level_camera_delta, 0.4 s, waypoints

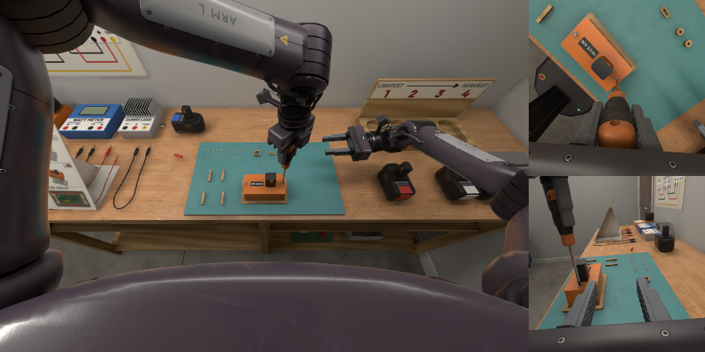R 208 490 423, -99 11 0, 0 0 100, 46. L 62 421 327, 0 100 0, 73 0 68, 33. Base. Head 0 58. Camera 1528, 0 85 53, 100 0 0

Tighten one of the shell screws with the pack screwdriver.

R500500500500500500500 L499503500500599500491 B500500500 E499500
